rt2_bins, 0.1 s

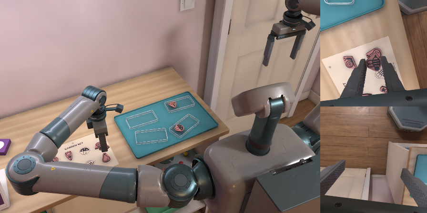R 455 -395 317, 0 0 -100, 0 100 0, 128. L 471 386 84, -1 0 -100, -100 9 1, 34. Base. Camera -389 473 1073, 68 -27 -68, -37 -93 0

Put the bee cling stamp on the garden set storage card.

0 128 128 128 128 128 128 0 127 140 124 128 128 151 208 128 128 128
